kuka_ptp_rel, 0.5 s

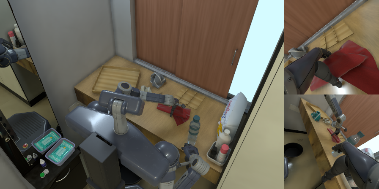R joints -50 -24 93 136 77 -100 -41, 293 -231 932, 15 15 -98, 71 67 21, 96, tips 15 -12 123, 21 105 125, 4 106 125, -13 107 122, -28 104 102. L joints 10 78 -105 57 49 -57 76, 658 61 813, 1 0 -100, -98 -18 -1, 96, tips 15 12 123, 21 -106 124, 4 -107 126, -12 -107 122, -28 -105 102. Torso joints 550. Base. Camera -453 -498 2235, 55 43 -72, 60 -80 -1

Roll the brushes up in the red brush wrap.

L: PTP_REL {A1 0.16, A2 0.00, A3 0.00, A4 0.37, A5 -0.16, A6 -0.14, A7 0.20}
L: GRIP(87.5)
L: SET_thumb({thumb_x 0.1, thumb_y -6.0, thumb_z 1.8})
L: SET_index({index_x 0.0, index_y 5.2, index_z 1.3})
L: SET_middle({middle_x 0.0, middle_y 2.8, middle_z 0.0})
L: SET_ring({ring_x 0.1, ring_y 7.4, ring_z 0.0})
L: SET_little({little_x -0.1, little_y 5.3, little_z 2.9})
